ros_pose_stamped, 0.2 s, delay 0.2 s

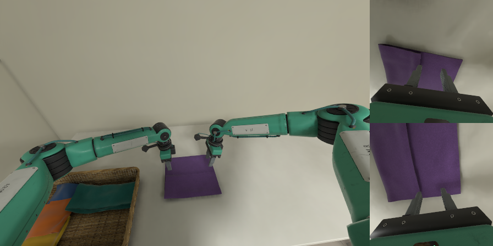R 593 -179 56, -8 13 -99, 100 3 -8, 47. L 589 34 55, -9 -11 -99, 100 1 -9, 46. Base. Head -5 36. Camera 143 -8 646, 80 -7 -59, -9 -100 0
right_pose: {position: {x: 0.5930, y: -0.1791, z: 0.0560}, orientation: {x: -0.695, y: -0.715, z: -0.020, w: 0.076}}
right_gripper: {position: 0.0468}
left_pose: {position: {x: 0.5893, y: 0.0343, z: 0.0546}, orientation: {x: 0.701, y: 0.710, z: -0.068, w: 0.006}}
left_gripper: {position: 0.0465}
base: {forward: 0.0000, left: 0.0000, turn_left: 0.000}
head: {pan: -0.088, tilt: 0.629}

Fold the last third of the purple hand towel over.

right_pose: {position: {x: 0.6374, y: -0.1789, z: 0.0533}, orientation: {x: -0.695, y: -0.716, z: -0.023, w: 0.059}}
right_gripper: {position: 0.0515}
left_pose: {position: {x: 0.6376, y: 0.0347, z: 0.0517}, orientation: {x: 0.701, y: 0.711, z: -0.055, w: 0.015}}
left_gripper: {position: 0.0512}
head: {pan: -0.086, tilt: 0.630}
